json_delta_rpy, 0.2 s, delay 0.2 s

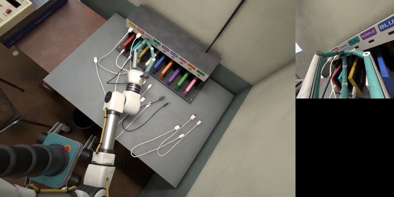R 655 -349 148, 99 10 12, 15 -47 -87, 1, tips 0 -8 198, 3 2 197, -9 4 198. Base. Camera 180 -464 841, 32 3 -95, 33 -94 8

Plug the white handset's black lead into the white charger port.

{"arm": {"position": {"x": -4.3, "y": -0.2, "z": -2.1}, "rotation": {"roll": 0.0, "pitch": -0.4, "yaw": -3.6}, "grip": 0.00, "thumb": {"thumb_x": 0.0, "thumb_y": -1.1, "thumb_z": 1.1}, "index": {"index_x": 2.2, "index_y": 1.2, "index_z": 0.2}, "middle": {"middle_x": -2.2, "middle_y": 1.1, "middle_z": 1.2}}}
